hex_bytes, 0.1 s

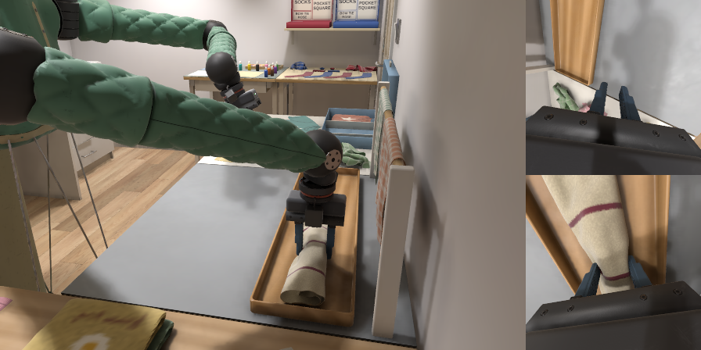R 99 465 734, 0 100 1, 97 0 -23, 48. L -30 353 1167, 41 90 -10, -88 43 20, 23. Base. Camera 494, 0 38 93, 100 1 0

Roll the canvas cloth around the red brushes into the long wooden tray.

7FB80B808800800800965800800800800800800CB7800800800
